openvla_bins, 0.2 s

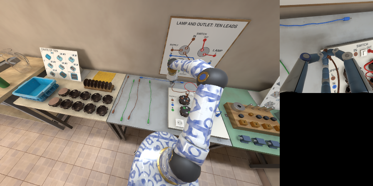R 294 -99 862, 26 41 87, 66 58 -47, 4, tips 0 -6 142, 12 4 145, -11 3 145. Base. Head 12 52. Camera 717, 0 -62 -78

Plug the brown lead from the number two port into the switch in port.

154 134 122 93 133 97 11 128 127 129 128 128 128 128 128 128 128 128 128 128 128
